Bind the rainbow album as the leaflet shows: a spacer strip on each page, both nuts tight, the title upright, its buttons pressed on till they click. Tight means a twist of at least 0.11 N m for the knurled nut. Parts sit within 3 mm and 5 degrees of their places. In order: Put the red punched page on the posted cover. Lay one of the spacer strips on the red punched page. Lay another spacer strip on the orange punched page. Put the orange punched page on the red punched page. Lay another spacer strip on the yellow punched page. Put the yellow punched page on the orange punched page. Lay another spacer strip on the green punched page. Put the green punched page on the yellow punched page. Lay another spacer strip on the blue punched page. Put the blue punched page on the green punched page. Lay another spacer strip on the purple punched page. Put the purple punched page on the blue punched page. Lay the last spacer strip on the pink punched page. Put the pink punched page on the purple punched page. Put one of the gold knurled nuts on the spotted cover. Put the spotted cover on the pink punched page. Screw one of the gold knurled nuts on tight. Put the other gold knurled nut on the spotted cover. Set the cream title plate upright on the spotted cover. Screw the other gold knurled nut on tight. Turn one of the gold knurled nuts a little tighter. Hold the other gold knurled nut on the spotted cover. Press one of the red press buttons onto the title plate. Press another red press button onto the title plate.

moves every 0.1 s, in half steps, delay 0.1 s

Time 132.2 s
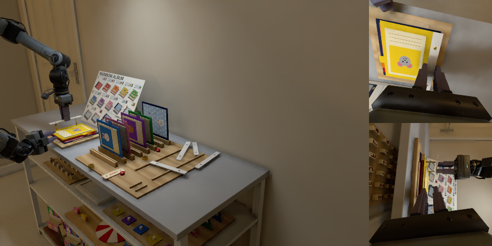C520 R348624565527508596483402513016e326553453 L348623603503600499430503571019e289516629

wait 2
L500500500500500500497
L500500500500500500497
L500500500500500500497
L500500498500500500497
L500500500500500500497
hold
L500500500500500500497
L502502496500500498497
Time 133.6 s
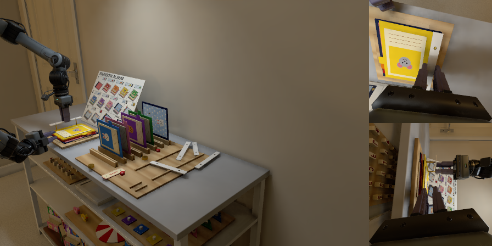C520 R348624565527508596483402513016e326553453 L348624603504600499430503571019e289516629

L500508498500498500497
L500506500500498500497
L500508500500500500500
L500510500
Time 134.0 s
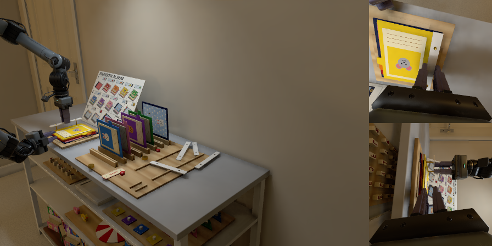C520 R348624565527508596483402513016e326553453 L348625602504600499429503571019e290516628

L500512500
L500514500
L500516500
L500498500500500500500
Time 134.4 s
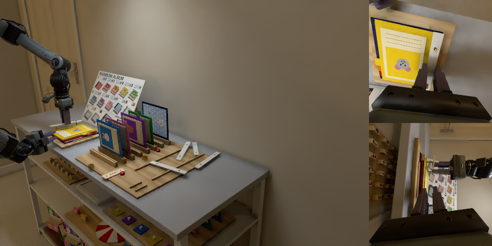C520 R348624565527508596483402513016e326553454 L348627602503600498429503571020e291517627

L500492498
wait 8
L500500500
L500500500502500500500
L500502500
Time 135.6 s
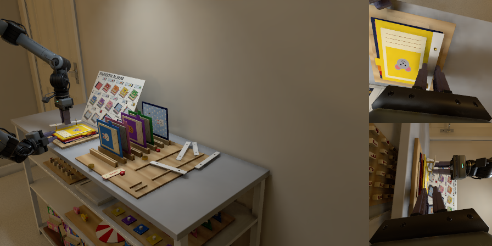C520 R348624565527508596483402513016e326553453 L348626602503600499429503571019e290517627

L500502500502500498500
L500504502504500496500
L500504502506500496500
L500506502506500496500
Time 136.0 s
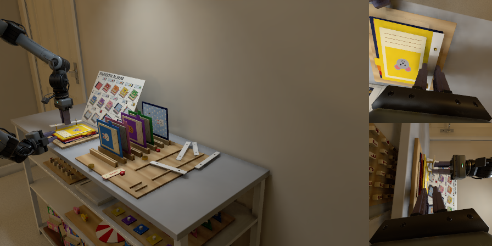C520 R348624565527508596483402513016e326553453 L349627602505600501430503571019e290517628

L500506500504500496500
L500506500504500496500
L498506500504500496500
L498508500504500496500
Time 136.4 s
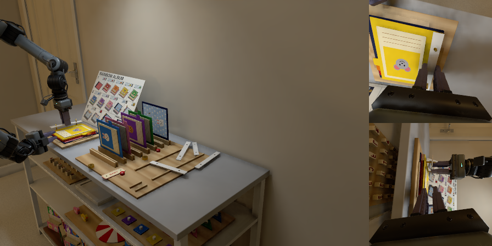C520 R348624565527508596483402513016e326553453 L349628603508600504430503571019e288518628

L500508502
L500510500
L500510500
L500508498
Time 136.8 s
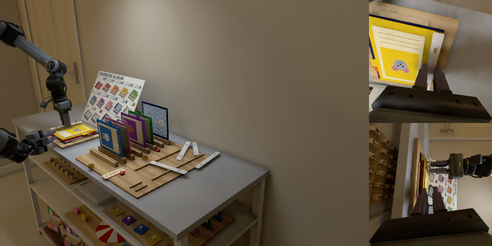C520 R348624565527508596483402513016e326553453 L348630603509599505430503571019e288519627

L500506500
hold
hold
R500498500 L500498500500500500514
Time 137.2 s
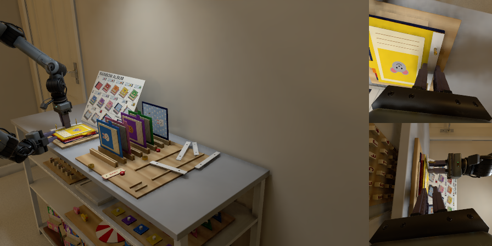C520 R348624565527508596483402513016e326553453 L348631603509599505430503571019e288520627

R504486496499496494500 L500500500500500500508
R509472489497492486504 L500498500
R515462485494488482500 L502488500
R515454487494486480500 L502474500500500500508
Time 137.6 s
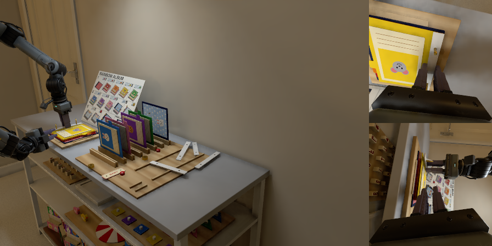C520 R350619563523508597474404514016e328551447 L348630603509599505430503571027e288519627

R515448489496486478500 L500466502500502500500
R515444489496484476500 L496462502500504502500e499476514
R517444485494482474500 L496460504502508502500e501474516
R521444482494482474500 L500462504502512500500e499476514
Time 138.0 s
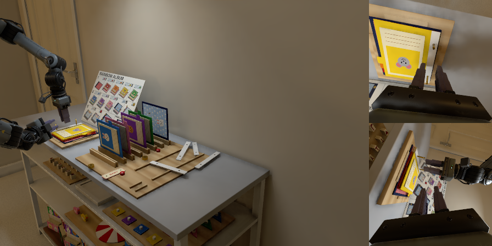C520 R353607560512509599455412514020e335547435 L348622603509599506432502573028e287515630

R521444484496484474500 L501468506500518502500
R523446488496484474500 L499472510502524502505
R531452491494482474504 L499474512502528502500
R537454491494482474500 L499476510502530504497
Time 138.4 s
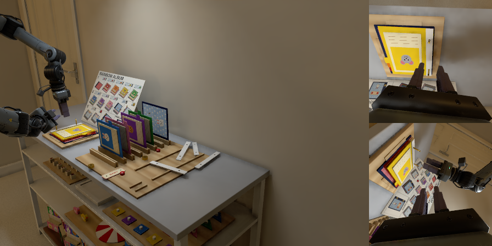C520 R359595557501513599437423510020e347542426 L348615605509599505446501584033e286510633

R540458495494482474500 L503478510502532504500
R544462498494484474500 L501478510502532502500
R548464502496484474505 L501478512504532502507
R548466502496482474500 L499478512504532502500
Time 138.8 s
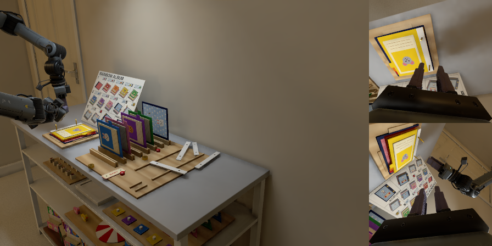C520 R367588556492517598424436505025e357539423 L348610608509599505466498594033e287506635

R552466502494482474500 L501478512502532502500e505472510
R554466503494482474500 L499478512502532504500
R555466505494484474500 L501478512504532504500
R555470505494484474500 L499478512502532502500
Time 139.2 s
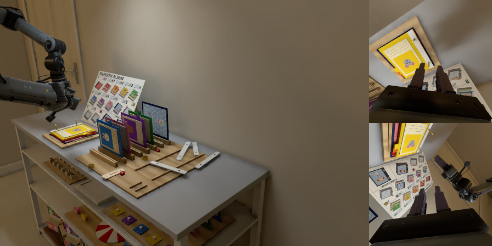C520 R380579557482525595411455496025e377533423 L348605611508599506493495600030e288499637

R551474506494482474503 L497478512502532502500
R551478508494482474500 L499478512504532502504
R551488508494484474500 L501480510502532502500
R549498508494484474500 L499478512502532504497
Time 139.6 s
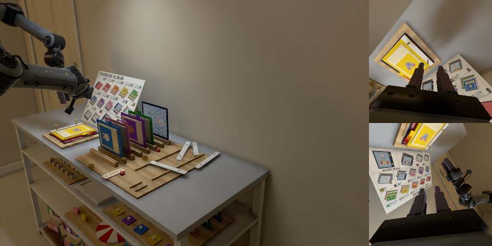C520 R392575558476534591405473485025e390528426 L349600613509599506519493598034e287495639

R549504510494482476503 L499478514502532504500
R551506508494482476496 L501478514502532502500e501472506
R549508508494484476500 L501478512502530502500
R543510506494486478500 L501480512504528502500
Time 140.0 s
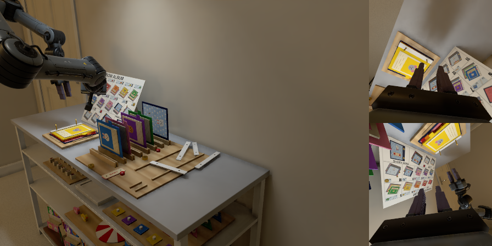C520 R403577560471543586404490473028e400525433 L349595617508600506542492590031e287489640

R535510505496490482506 L499484510502522502500
R526506504497492486500 L501488506500516502500
R516506503497494490500 L500492504502512502500
R510504501497496494500 L502494502502508500500
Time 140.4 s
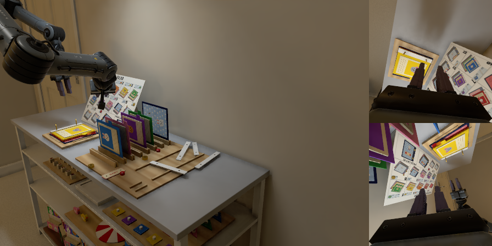C520 R409579561471548583406500466024e404524437 L349592618507600506555491583031e286486641

R504502500 L500498500
R500500500500500500500
hold
hold
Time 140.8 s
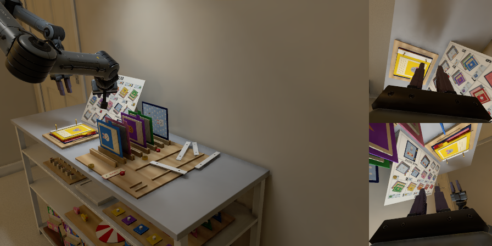C520 R410579561470549582406501466024e404524438 L349592618508599506556490582031e286486641

hold
B500497500
B500491500
B500484500
B500478500
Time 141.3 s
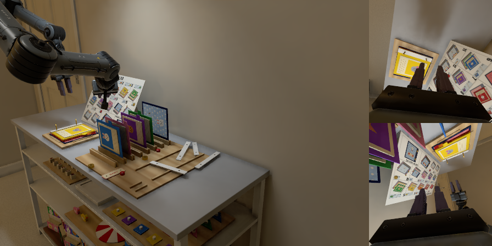C520 R412579558470549582406500466024e407524435 L351592616508599506556490582031e289486638

B500472499
B500466499
B500461499
B500456500
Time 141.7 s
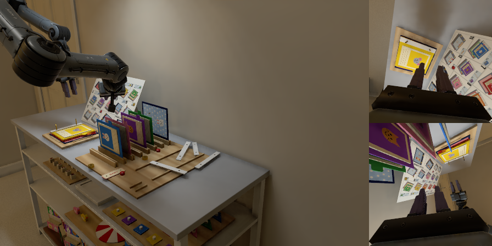C520 R421579549471549582406500466024e414524428 L361592607508599506556490582031e296486631

B500451500
B500446499
B499443499
B499439499
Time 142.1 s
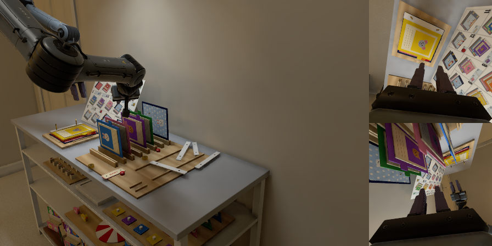C520 R440579531471549582406501466024e434524408 L380592589508599506556490582031e317486612

B500436499
B500434499
B500432499
B500430499
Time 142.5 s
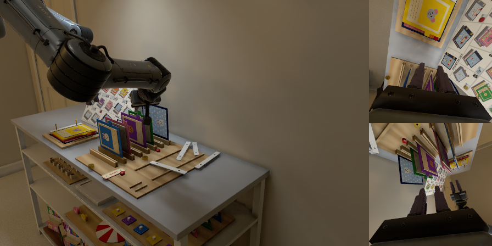C520 R461579510471549582406501467024e455524387 L401592568508599506556490582031e338486591

B500429499
B500429499
B500430499
B499431499
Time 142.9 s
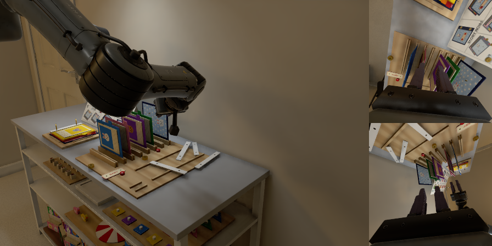C520 R485579487471549582406501467024e478524365 L424592546508599506557490582031e362486569

B499432499
B500433499
B500436499
R500500502 B500440499
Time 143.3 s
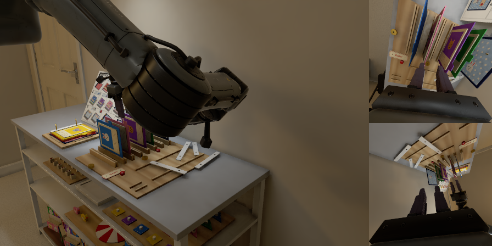C520 R506579466472549583406501467024e499524343 L446592524508599506557490582031e383486548

B500443499
B500447499
B500452499
B500456499
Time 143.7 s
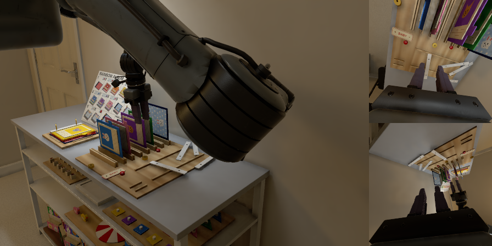C520 R523579448472549583405501467024e516524326 L464592507508599506557490581031e401486531

B500461499
B500467500
B500473500
B500479500
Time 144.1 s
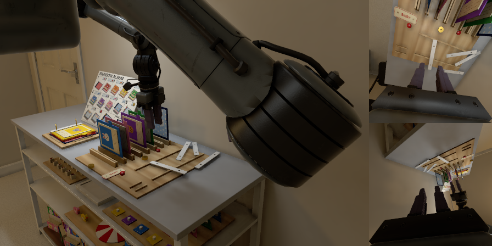C520 R534579437472549583405501468024e526524315 L474592496508599506557490581031e412486520

B500485499
B500491500
hold
hold
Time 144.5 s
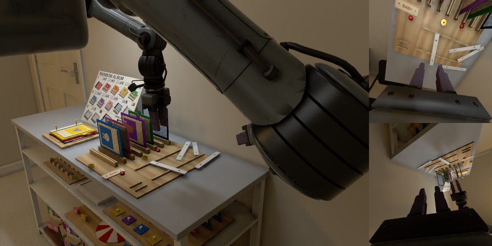C520 R538579434472549583405501468024e530524312 L478592493508599506557490581031e415486517

hold
hold
hold
hold
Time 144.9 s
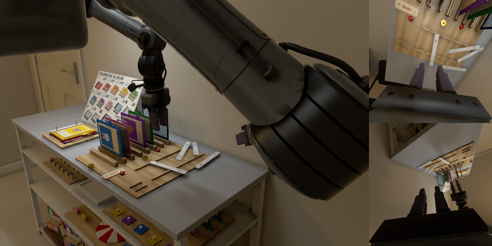C520 R537579434472549583405501468024e529524312 L477592493508599506557490581031e415486517

L503520506498500502500
L505542512496500504500
L507558515496500504500
L510568519496498504500
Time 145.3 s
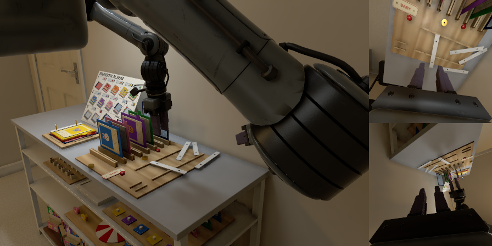C520 R537579434472549583405501468024e530524312 L479600496505600504557494582031e417491515

L510572519494498504500
L510574519494500504500
L510572517494500504500e532538471
L509568513496500504500e531536469
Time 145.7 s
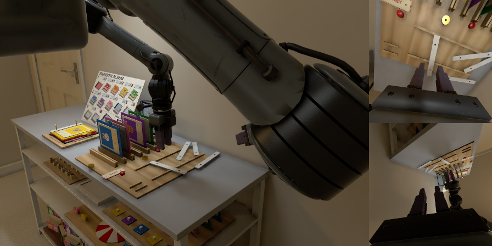C520 R537579434472549583405500468024e529524312 L481617500501600500557500582031e423500510

L505562512498500502500e522536474
L499556506
L498544504
L500532502
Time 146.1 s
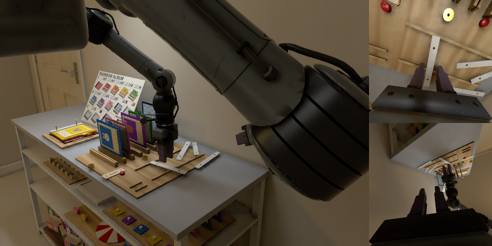C520 R537579434472549583405500468024e530524312 L481628501500600498557501582031e426506505

L500522502
L500514502
hold
hold
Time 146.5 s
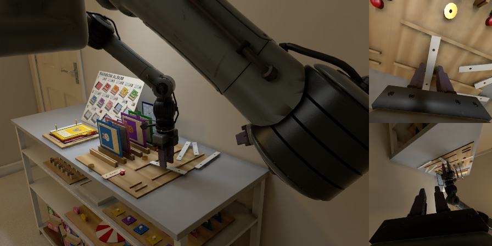C520 R537579434472549583405501468024e530524312 L481633502500600499557501582031e428510502

L500500500
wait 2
L500504500
L498506500
L498508500
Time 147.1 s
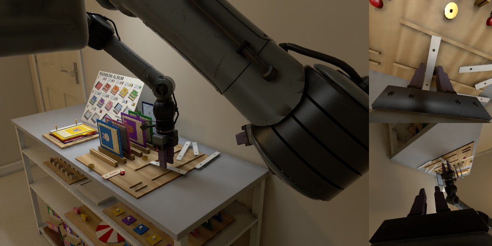C520 R537579434472549583405501468024e530524312 L481633502500600499557501582031e428511502

L500508500
L502508500
L502508498
L500508498
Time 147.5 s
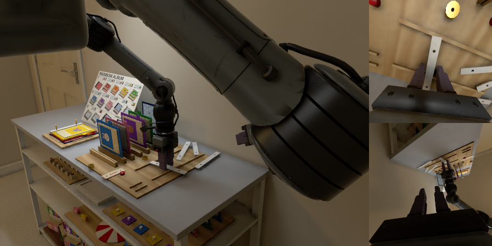C520 R537579434472549583405501468024e530524312 L481635502500600499557501582031e428512501

hold
L500502500
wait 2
L500500500500500500495
hold
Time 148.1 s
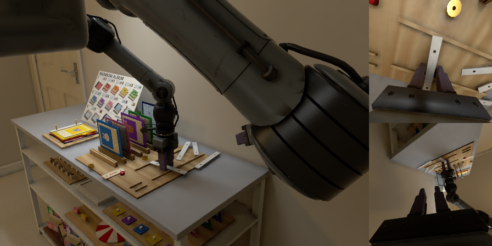C520 R537579434472549583405501468024e530524312 L481636501500600499557501582031e428513501

hold
hold
L500500500500500500505
L500500500500500500505
L500500500500500500505
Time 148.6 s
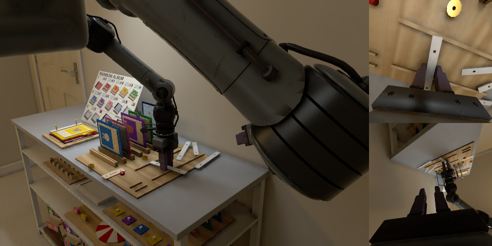C520 R537579434472549583405501468024e530524312 L481636501500600499557501582021e428513501

L500500500500500500505
L500500500500500500505
hold
L500500500500500500505
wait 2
L498488500
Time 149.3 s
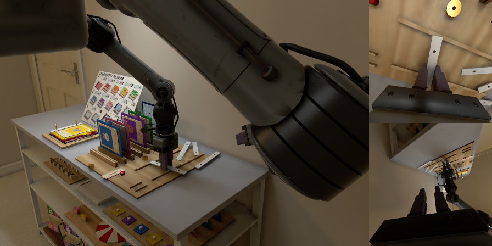C520 R537579434472549583405501468024e530524312 L481636501500600499557501582019e428513501

L498476500
L498468502500498500500
L498464500500496500500
L498462498500494500500
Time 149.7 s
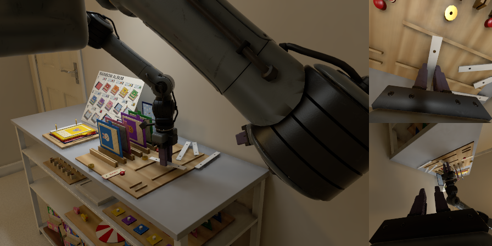C520 R537579434472549583405501468024e530524312 L481629501500600499556501583019e426508505

L496460498500490500500
L494460495498484500500e484474519
L491462493500478498500
L491462491500472498500
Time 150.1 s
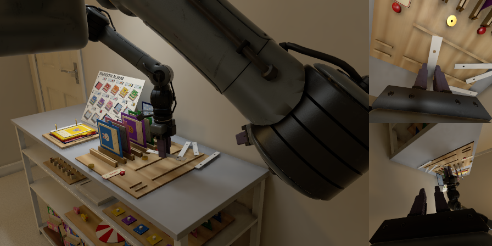C520 R537579434472549583405501468024e529524312 L479620500501600499545500589019e422503509

L487462491500468498500
L487460491500468498500
L487462491500468498500
L487462491500468498500
